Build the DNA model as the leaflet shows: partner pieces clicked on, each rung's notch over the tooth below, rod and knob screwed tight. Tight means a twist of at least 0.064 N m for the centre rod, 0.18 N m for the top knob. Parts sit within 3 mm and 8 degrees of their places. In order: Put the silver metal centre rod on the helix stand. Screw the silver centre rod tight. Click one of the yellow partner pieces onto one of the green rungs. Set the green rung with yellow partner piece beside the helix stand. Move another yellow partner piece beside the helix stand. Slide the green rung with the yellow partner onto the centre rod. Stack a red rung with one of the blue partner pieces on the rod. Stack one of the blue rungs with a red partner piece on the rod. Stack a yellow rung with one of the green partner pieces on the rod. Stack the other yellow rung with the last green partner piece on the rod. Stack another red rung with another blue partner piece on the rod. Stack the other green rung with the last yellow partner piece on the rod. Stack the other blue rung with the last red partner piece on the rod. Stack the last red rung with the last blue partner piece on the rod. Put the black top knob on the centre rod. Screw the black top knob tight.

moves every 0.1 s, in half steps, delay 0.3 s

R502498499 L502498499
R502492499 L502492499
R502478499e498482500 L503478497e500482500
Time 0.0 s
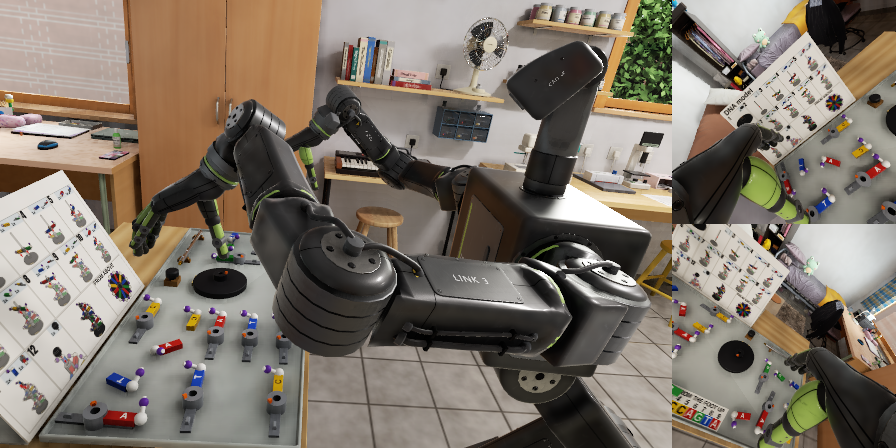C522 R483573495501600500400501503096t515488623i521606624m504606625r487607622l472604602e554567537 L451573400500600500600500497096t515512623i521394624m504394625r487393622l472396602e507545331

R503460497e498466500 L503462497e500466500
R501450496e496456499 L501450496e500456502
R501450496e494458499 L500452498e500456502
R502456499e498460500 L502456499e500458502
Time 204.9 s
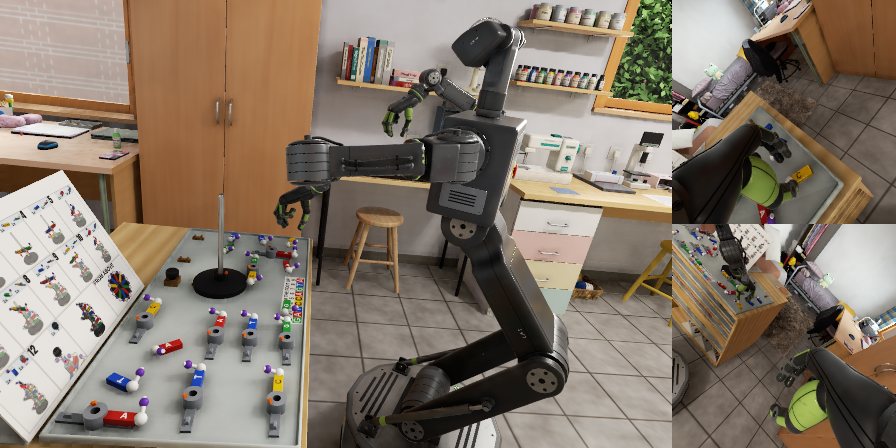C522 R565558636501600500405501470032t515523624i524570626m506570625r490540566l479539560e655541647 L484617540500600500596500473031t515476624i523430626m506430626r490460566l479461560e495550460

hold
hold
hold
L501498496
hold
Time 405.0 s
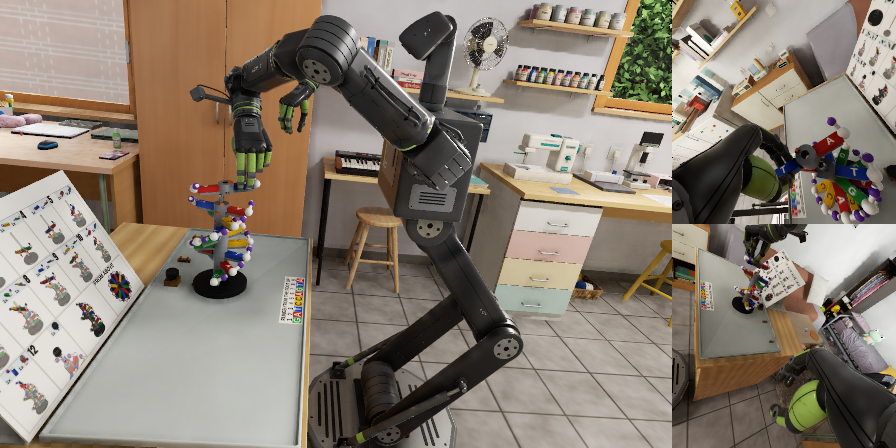C522 R476558598501600500433501426032t515523624i524570626m506570625r490540566l479539560e548540653 L460568473501600501466500594011t514465623i523439624m505439624r490457556l478458551e499497445

L488502514499500504500
L494506507
L500510500
L503514497t502483494i499508498
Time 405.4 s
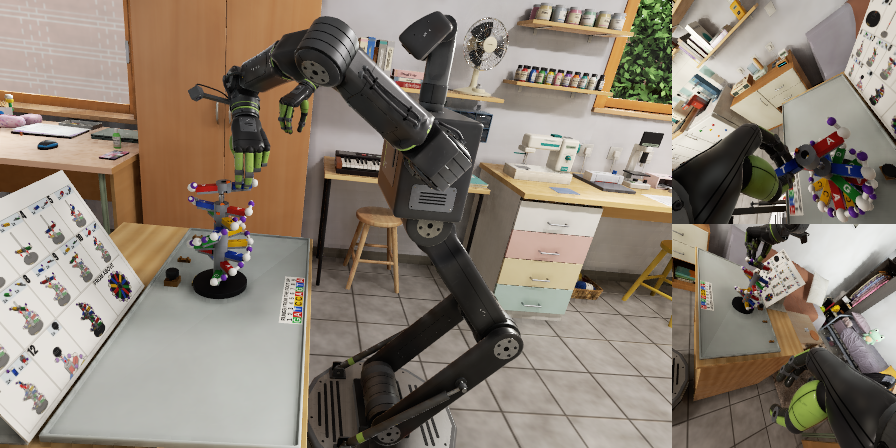C522 R476558598501600500433501426032t515523624i524570626m506570625r490540566l479539560e548540653 L458568475500600501466499594011t514465623i523439624m505439624r490457556l478458551e498498447

L503518497
L502520499
L502522499499500504500
L504522499498500508500
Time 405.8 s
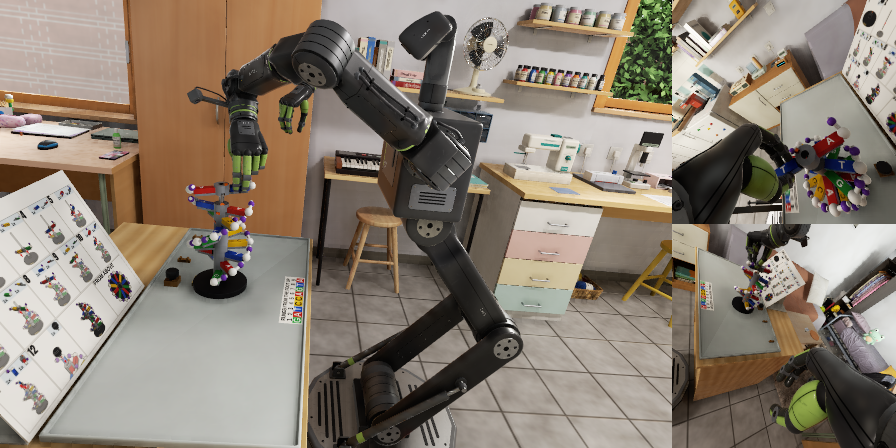C522 R476558598501600500433501426032t515523624i524570626m506570625r490540566l479539560e548540653 L457570476499600500466499594011t514465623i523439624m505439624r490457556l478458551e497499448

L504512499
hold
hold
hold
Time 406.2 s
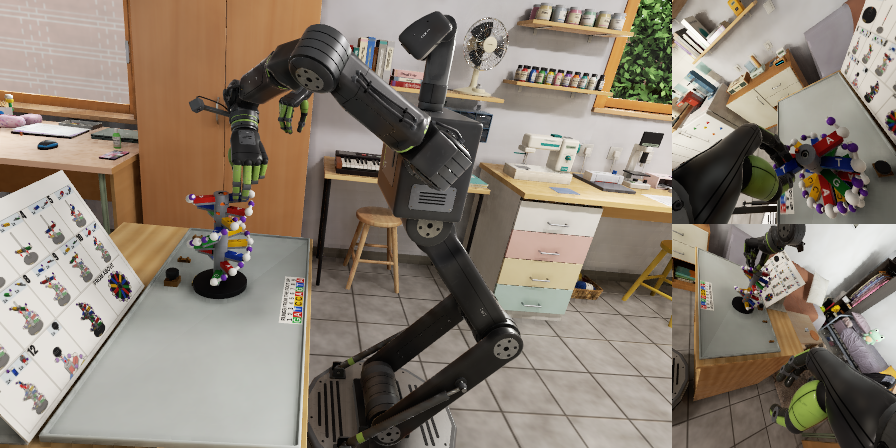C522 R476558598501600500433501426032t515523624i524570626m506570625r490540566l479539560e548540653 L457575476496600499466499594011t515464623i523438625m505439624r490457556l478458551e496501448

hold
L503500497
hold
L501500494
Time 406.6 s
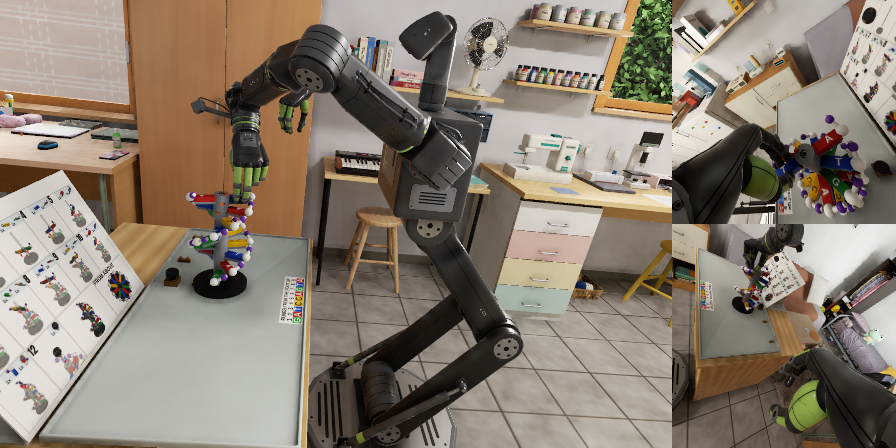C522 R476558598501600500433501426032t515523624i524570626m506570625r490540566l479539560e548540653 L457576476496600499466499594011t515464623i523438625m505439624r490457556l478458551e496501448

hold
hold
L502500499
Lt501487496i500507498m500507498
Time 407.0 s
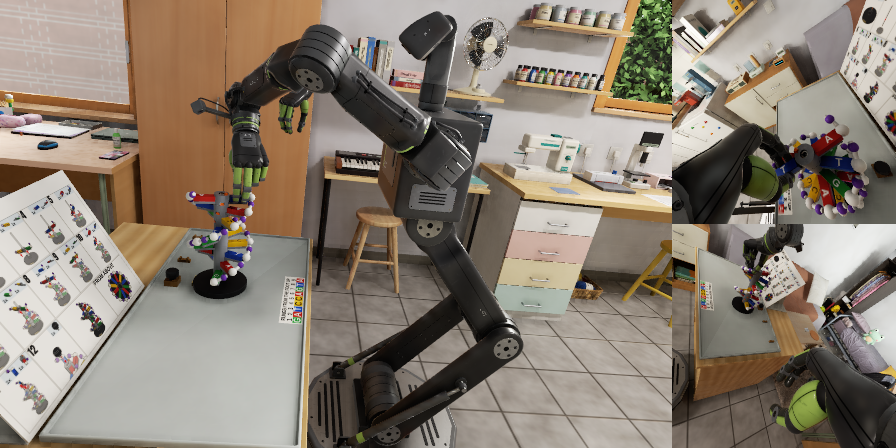C522 R476558598501600500433501426032t515523624i524570626m506570625r490540566l479539560e548540653 L457576476496600499466499594011t514465623i523439625m505439624r490457556l478458551e496501448

L502500499500502500500t500496499i500502499m500502499
L502498499500504500500t500501500i500499500m500499500
Lt500503500i499496500m500497500
L500496498t500505500i500495500m500495500
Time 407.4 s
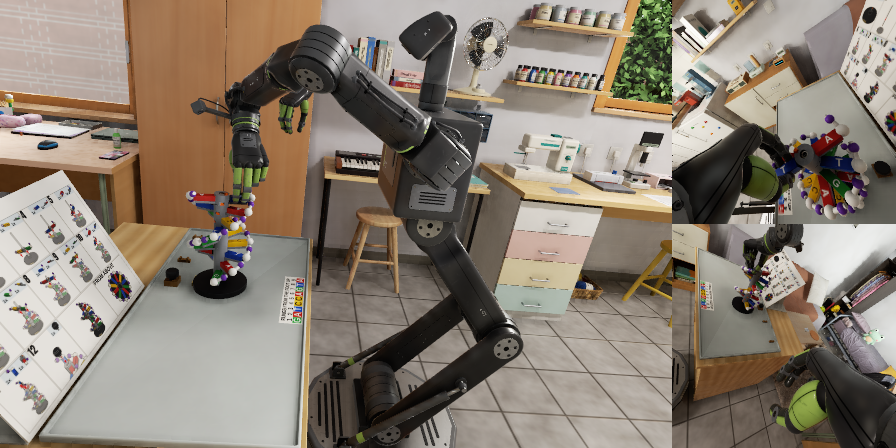C522 R476558598501600500433501426032t515523624i524570626m506570625r490540566l479539560e548540653 L457576476496600499466499594011t514465623i523439625m506439624r490457556l478458551e496501447

L502476499t500517500i500485500m500485500r500502504l500500503
L500454498500502500500i501488501m500488501l500501503
L481452495500522500500r500502507l501502506e514478501
L459462492500544500500t501504500r500500504e511484499
